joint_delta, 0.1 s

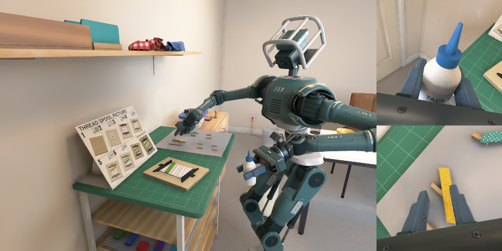R joints 74 33 -90 87 -144 96 121, 580 -266 63, 40 -56 -72, -88 -46 -13, 31. L joints 95 112 -116 139 4 -37 -100, 405 427 172, 91 14 -39, 15 -99 0, 38. Torso joints 424. Base. Camera 659 1065 550, -10 -95 -31, -99 11 0

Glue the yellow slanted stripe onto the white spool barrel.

R500509480497504482515500 L500500500500500500500490 B500500500
